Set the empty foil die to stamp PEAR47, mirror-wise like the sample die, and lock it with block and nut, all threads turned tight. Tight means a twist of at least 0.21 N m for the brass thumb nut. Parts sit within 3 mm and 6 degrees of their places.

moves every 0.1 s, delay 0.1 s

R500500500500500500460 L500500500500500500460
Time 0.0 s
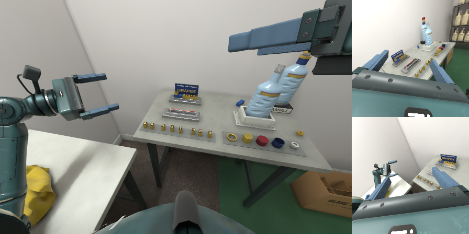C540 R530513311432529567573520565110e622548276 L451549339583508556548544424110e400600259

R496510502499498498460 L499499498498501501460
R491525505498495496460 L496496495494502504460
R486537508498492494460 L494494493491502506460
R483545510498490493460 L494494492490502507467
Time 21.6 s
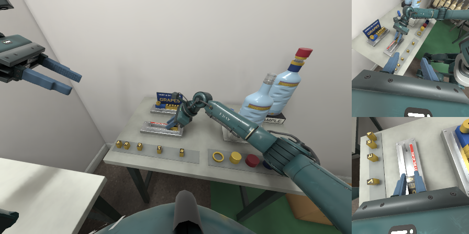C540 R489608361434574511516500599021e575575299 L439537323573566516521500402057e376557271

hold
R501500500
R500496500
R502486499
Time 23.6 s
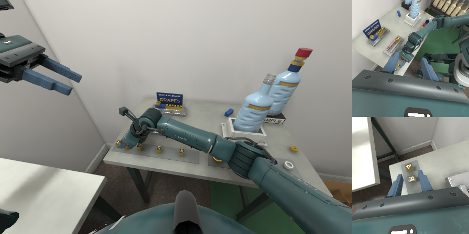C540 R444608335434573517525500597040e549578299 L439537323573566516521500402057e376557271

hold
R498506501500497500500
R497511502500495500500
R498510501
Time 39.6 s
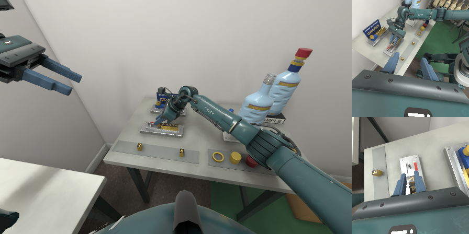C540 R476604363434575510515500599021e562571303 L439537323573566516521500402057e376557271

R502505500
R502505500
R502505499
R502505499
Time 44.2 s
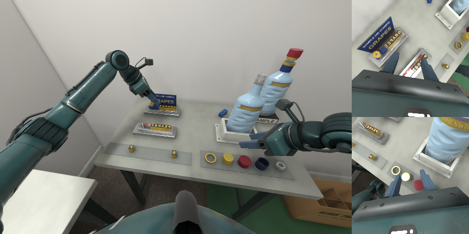C540 R560586321462577552581500559050e634550241 L479581373550585518535500406057e412563305

B511468490
B512466490
B512465490
B512465490
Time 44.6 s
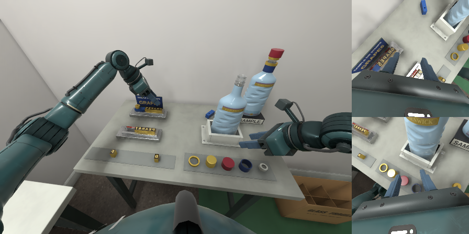C540 R560586321462576552581500559050e633550241 L479581373550585518535500406057e411563304

B511465490
B511466491
B511469492
B510473492
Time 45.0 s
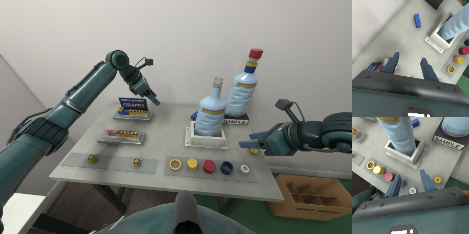C540 R559586321462576552581500559050e633550241 L479581373549585518535500406057e411563305

B508477493
B506481494
B504486496
B503492498
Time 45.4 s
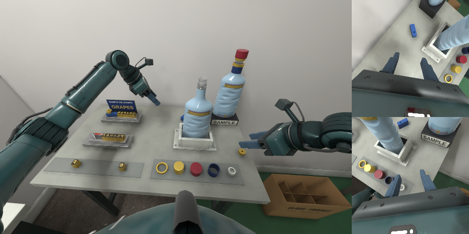C540 R559586321462576552581500559050e634550241 L479581373549585518535500406057e412563305

hold
hold
hold
hold
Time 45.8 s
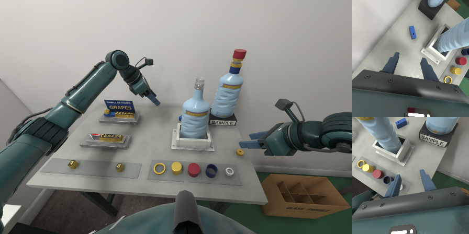C540 R560586321462576552581500559050e635550241 L479581373550585518535500406057e414563305

L501499500
L505495502
L512493504500498501500
L522506507500496501500
L530520510499495501500
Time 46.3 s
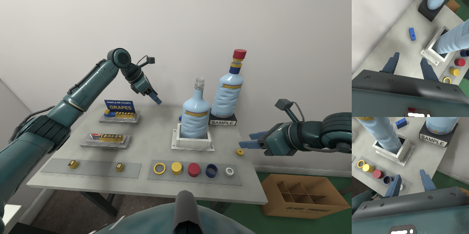C540 R560586321462576552581500559050e635550241 L482579374549585519536500407057e416562307

L533528512499495501500
L533528513500495501500
L534528512500494501500
L533528511500494501500
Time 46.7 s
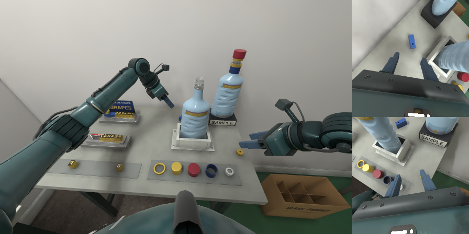C540 R560586321462576552581500559050e635550241 L495590379546586521543499410057e427565310

L532527511500495501500
L528526510500495501500
L518522507
L508519503
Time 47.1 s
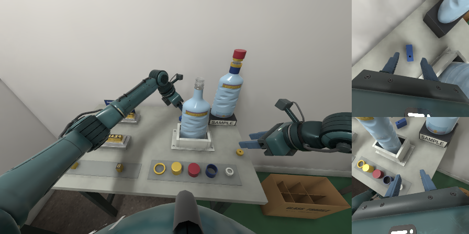C540 R560586321462576552581500559050e635550241 L509602384543587524550500414057e441566311

L502511501
hold
hold
L500500500
L500500500500499500500
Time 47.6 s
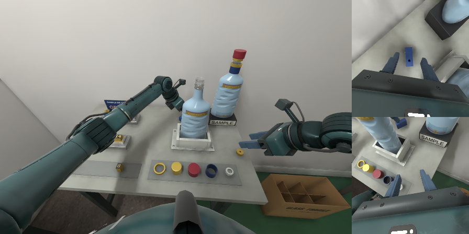C540 R560586321462576552581500559050e635550241 L512607384543587525551500414057e444568311

L501503500
L502510501500500500500
L503515501
L502515501
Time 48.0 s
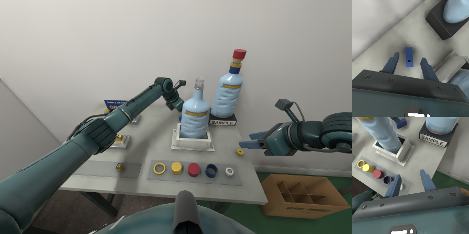C540 R560586321462576552581500559050e635550241 L512609385542587525551500414057e445568310

L501512501
L500508500
L501504500501500500460e498499501
L500502500501500500460
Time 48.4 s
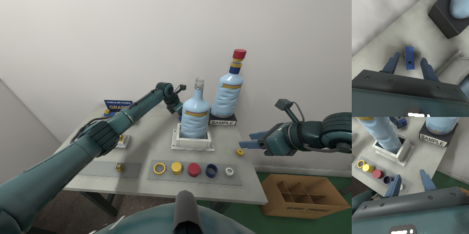C540 R560586321462576552581500559050e635550241 L513614385543587525551500414057e446570310

L499501500500500500460
L500501500499500499468
hold
L500500500500500500500
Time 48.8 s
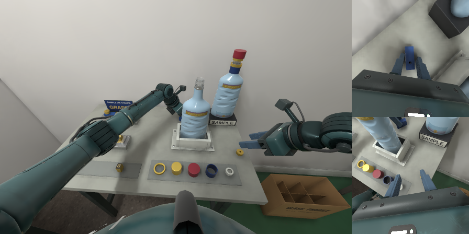C540 R560586321462576552581500559050e635550241 L513615385543587525551500414027e446570310

L500500500
hold
hold
L496487499500501500500
L489475497500502500500
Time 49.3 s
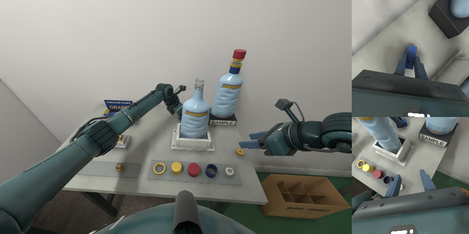C540 R560586321462576552581500559050e635550241 L513615385543587525551500414022e446570310

L473474495500504500500
L458481493500506500500
L452483492500508500500
L452484492499508500500
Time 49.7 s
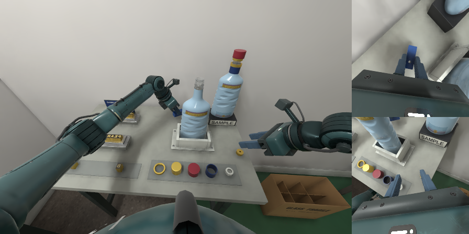C540 R559586321462576552581500559050e635550241 L501605383544587523546500411022e434569309

L452483492499507500500e464494493
L451484491500507500500
L451485489500508500500
L452486487500508500500
